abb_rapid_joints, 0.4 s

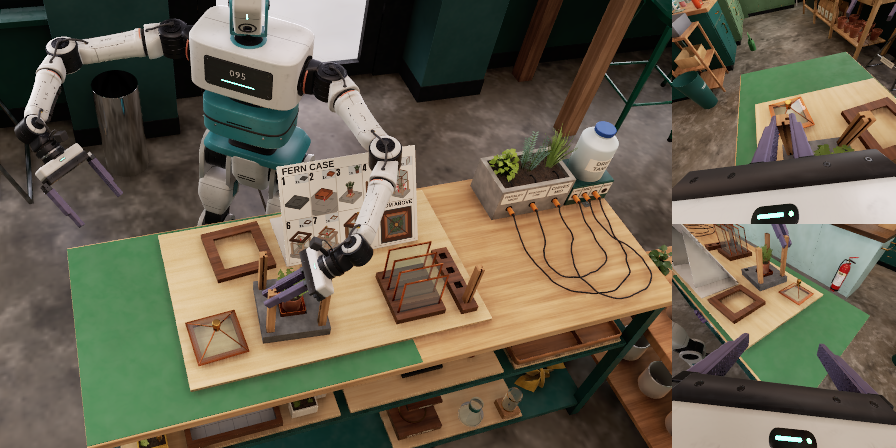R joints 80 59 -83 79 -47 62 -70, 564 -223 200, 20 76 -62, 97 -26 0, 128. L joints 87 49 -98 51 -33 60 -78, 666 301 191, 40 -69 -60, -87 -50 0, 19. Torso joints 403. Base. Camera 1596 608 1600, -65 -12 -75, -30 95 11
T_ROB_R: MoveAbsJ [80.1,59.4,-83.4,78.7,-47.1,62.1,-69.6], vmax, fine, tool0;
T_ROB_R: g_MoveTo 127.5;
T_ROB_L: MoveAbsJ [87.2,49.4,-98.0,50.5,-32.7,60.3,-77.9], vmax, fine, tool0;
T_ROB_L: g_MoveTo 19.2;
Set_torso [403.3];
Set_base [0.0,0.0,0.0];

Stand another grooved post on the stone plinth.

T_ROB_L: MoveAbsJ [86.1,49.2,-97.7,50.1,-32.5,59.9,-78.7], vmax, fine, tool0;
T_ROB_L: g_MoveTo 0.2;
